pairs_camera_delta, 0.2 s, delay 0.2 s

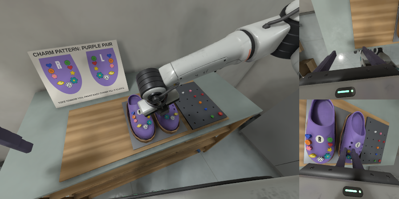R 63 54 496, 23 35 91, 88 -47 -5, 21. L -390 145 286, 0 65 76, 94 -26 22, 110. Base. Head -7 49. Camera 1334, 0 -65 -76

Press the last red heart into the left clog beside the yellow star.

R: position x=+2 y=-18 z=-24 rotation rx=-1.3 ry=-0.7 rz=+0.6 grip=+4 | L: position x=+0 y=+0 z=+0 | base forward=+0 left=+0 turn_left=+0.0 | head pan=-0.1 tilt=+0.0
